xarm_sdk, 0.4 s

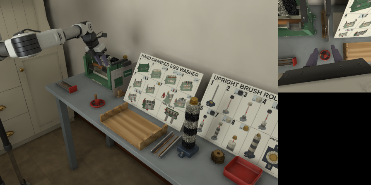R 778 -10 1008, 36 6 -93, 57 -80 17, 42. Base. Camera 572 -1267 1529, 27 83 -49, 95 -32 0
arm.set_servo_cartesian([778.4, -10.0, 1008.3, 169.5, -18.9, 38.8])
arm.set_gripper_position(326)
base.move(0.0, 0.0, 0.0)

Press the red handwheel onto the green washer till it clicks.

arm.set_servo_cartesian([720.8, -67.3, 948.9, 174.3, -24.5, 45.6])
base.move(0.1, 0.0, 0.0)
